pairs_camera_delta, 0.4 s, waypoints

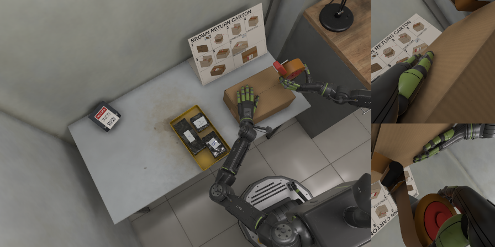R 489 -234 1290, -48 -86 20, -84 51 18, 96, tips 15 -6 124, 21 111 120, 4 111 122, -12 109 121, -28 107 101. L 318 -86 1471, 9 -16 98, -4 99 16, 30, tips 56 -103 74, 27 -143 97, 5 -154 102, -18 -145 98, -40 -123 85. Base. Camera 1482, -6 -28 -96

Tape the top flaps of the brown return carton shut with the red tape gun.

R: position x=-1 y=+5 z=+14 rotation rx=+0.5 ry=+1.0 rz=+0.0 grip=-9 thumb thumb_x=-4 thumb_y=+29 thumb_z=+2 index index_x=-1 index_y=-14 index_z=+4 middle middle_x=+0 middle_y=-13 middle_z=+2 ring ring_x=+1 ring_y=-8 ring_z=+2 little little_x=+0 little_y=+0 little_z=+0 | L: position x=+0 y=+4 z=+8 rotation rx=-2.0 ry=-0.2 rz=+0.0 grip=-2 thumb thumb_x=+0 thumb_y=+1 thumb_z=+1 index index_x=+0 index_y=+4 index_z=+3 middle middle_x=+0 middle_y=+3 middle_z=+3 ring ring_x=+0 ring_y=+4 ring_z=+4 little little_x=+0 little_y=+0 little_z=+0 | base forward=+0 left=+0 turn_left=+0.0
